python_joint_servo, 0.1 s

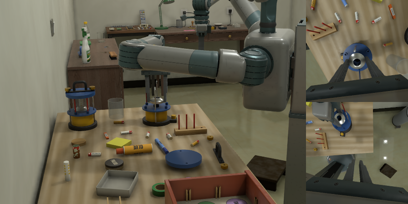R joints 137 43 -108 134 -55 79 65, 381 -182 268, 0 0 -100, 31 -95 0, 17. L joints 97 19 -93 107 96 -87 15, 534 11 110, 0 0 -100, 95 30 0, 65. Torso joints 617. Base. Camera -194 1785 688, 37 -88 -30, -92 -38 -3
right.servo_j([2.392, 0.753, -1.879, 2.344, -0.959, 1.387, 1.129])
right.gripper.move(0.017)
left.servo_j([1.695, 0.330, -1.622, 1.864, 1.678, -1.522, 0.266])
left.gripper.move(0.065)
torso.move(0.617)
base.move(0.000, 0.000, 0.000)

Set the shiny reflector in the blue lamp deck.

right.servo_j([2.391, 0.749, -1.879, 2.342, -0.959, 1.386, 1.130])
left.servo_j([1.693, 0.333, -1.623, 1.866, 1.676, -1.522, 0.264])
left.gripper.move(0.059)
